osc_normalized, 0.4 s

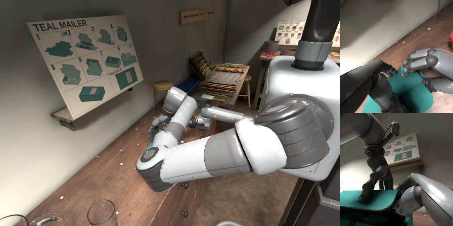R 512 -121 93, 43 82 -37, 67 -1 74, 2, tips 18 38 122, 24 56 124, 6 59 124, -14 62 121. L 499 -75 96, -23 -2 -97, -97 -11 23, 96, tips 17 11 122, 29 -101 125, 6 -105 125, -18 -107 121. Base. Camera 155 559 626, 39 -78 -49, -90 -43 -4

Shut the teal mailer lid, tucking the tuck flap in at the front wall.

[0.008, 0.006, 0.015, -0.009, 0.049, -0.005, 0.99, -0.007, -0.004, 0.004, 0.000, 0.000, 0.000, 0.000, 0.000, 0.000, 0.000, 0.000, 0.000, 0.016, 0.005, 0.011, 0.004, 0.010, 0.016, -0.68, -0.001, -0.018, 0.009, -0.002, 0.030, 0.008, 0.000, 0.028, -0.008, -0.002, 0.024, -0.001, 0.000, 0.000, 0.000]
